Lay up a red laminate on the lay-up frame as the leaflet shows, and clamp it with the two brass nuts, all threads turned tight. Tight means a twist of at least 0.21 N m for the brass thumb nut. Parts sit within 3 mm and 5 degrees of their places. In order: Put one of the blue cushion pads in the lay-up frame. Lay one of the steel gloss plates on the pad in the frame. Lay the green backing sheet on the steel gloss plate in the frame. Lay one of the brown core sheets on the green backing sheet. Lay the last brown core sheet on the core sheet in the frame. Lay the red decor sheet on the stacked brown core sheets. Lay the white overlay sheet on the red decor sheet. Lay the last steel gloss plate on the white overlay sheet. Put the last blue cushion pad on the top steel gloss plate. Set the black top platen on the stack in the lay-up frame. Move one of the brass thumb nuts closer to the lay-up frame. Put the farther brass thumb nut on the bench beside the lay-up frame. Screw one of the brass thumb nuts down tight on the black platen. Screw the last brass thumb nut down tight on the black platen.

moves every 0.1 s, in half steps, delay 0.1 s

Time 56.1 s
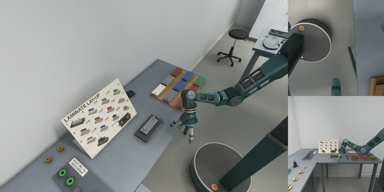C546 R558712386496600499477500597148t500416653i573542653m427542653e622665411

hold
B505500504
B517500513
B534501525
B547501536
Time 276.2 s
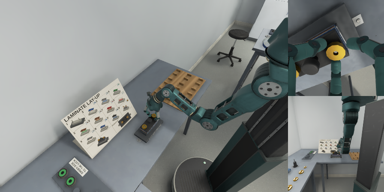C546 R512712413500600500599500489038t500473652i524514652m476514652e582671375

hold
hold
R503500530
R502502550
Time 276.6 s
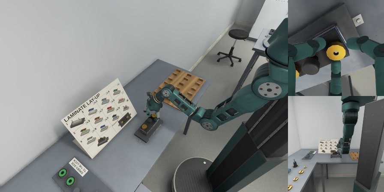C546 R512712413500600500599500489039t500472652i524514652m476514652e582671375

R495502532
R482500499
R468500490m509495498
R462500493m511494497
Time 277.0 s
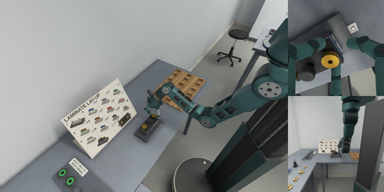C546 R512712418501600499599499489045t500472652i524514652m468518654e581669378

R474500477m512493497
R495500457m514492496
R515500453m512493497
R528498461m501499500
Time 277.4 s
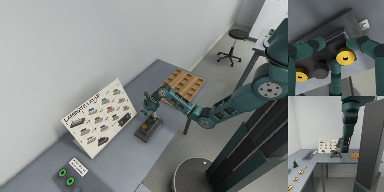C546 R508712413500600500599500489038t500472653i525514652m477513652e580670376

R546502479i494497499m496502502
R551502500i491495498m494503502
R532500524
R513500536i499499499
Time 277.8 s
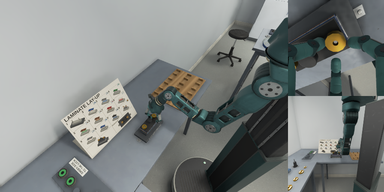C546 R516712409499600500599500489040t500470653i525515653m478513652e586672372

R517502541t500506498i501500500
R524502538t500509498
R501502538t500512497
R468502534t500514497
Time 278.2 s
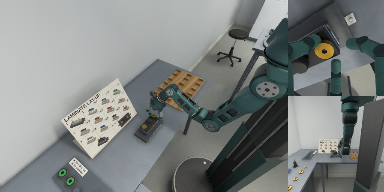C546 R518712415499600500599501489045t500463654i524514652m476514653e586672374

R454498510t500507498
R463500484t500499500
R458500481t500496501
R456500492m507496498
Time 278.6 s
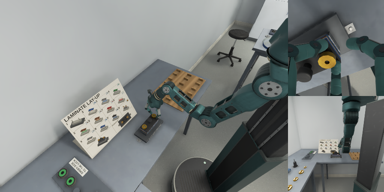C546 R513712418501600499599499489041t500476651i524514652m470517654e581669378

R471500478m510494498
R495500457m512493496
R518500450m510494497
R531498460m501499499
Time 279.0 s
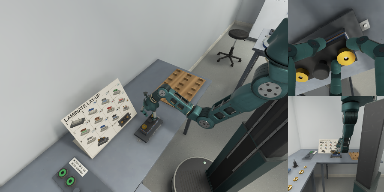C546 R507712413500600500599500489039t500472652i525514652m476514652e579669376

R547500480m498501501
R550500502i491495498m496502501
R532500524
R512502535i498499500
